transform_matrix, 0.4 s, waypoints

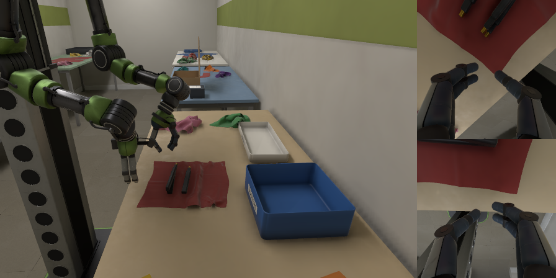R 250 -200 70, 1 0 -100, 12 -99 0, 20, tips 0 -19 146, 12 18 147, -12 18 147. L 336 4 72, 0 0 -100, -87 -49 0, 28, tips 0 23 146, 12 -22 147, -12 -22 146. Base. Camera 456 -947 524, 5 91 -40, 100 -5 0
right matrix: 0.993 0.121 0.011 0.250 0.121 -0.993 -0.003 -0.200 0.010 0.004 -1.000 0.070; gripper: 0.020; thumb: 0.000 -0.019 0.146; index: 0.012 0.018 0.147; middle: -0.012 0.018 0.147
left matrix: 0.494 -0.870 0.004 0.336 -0.870 -0.494 -0.004 0.004 0.005 -0.002 -1.000 0.072; gripper: 0.028; thumb: 0.000 0.023 0.146; index: 0.012 -0.022 0.147; middle: -0.012 -0.022 0.146
base: 0.000 0.000 0.000

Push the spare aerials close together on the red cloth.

right matrix: 0.993 0.121 0.001 0.259 0.121 -0.993 0.004 -0.204 0.001 -0.004 -1.000 0.066; thumb: 0.000 -0.019 0.145; middle: -0.012 0.019 0.146
left matrix: 0.494 -0.870 -0.006 0.345 -0.870 -0.494 0.003 -0.001 -0.006 0.004 -1.000 0.069; gripper: 0.029; thumb: 0.000 0.024 0.146
base: 0.003 -0.002 -0.001
